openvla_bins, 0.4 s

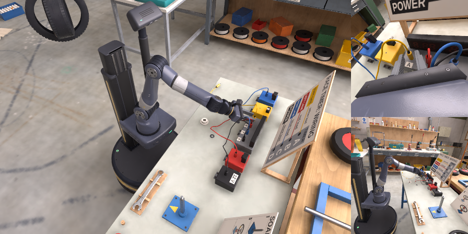R 395 0 1304, 91 29 30, -2 74 -67, 30. Base. Camera 1059, -4 -67 -74

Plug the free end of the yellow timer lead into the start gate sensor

93 106 114 156 134 155 70 128 128 128
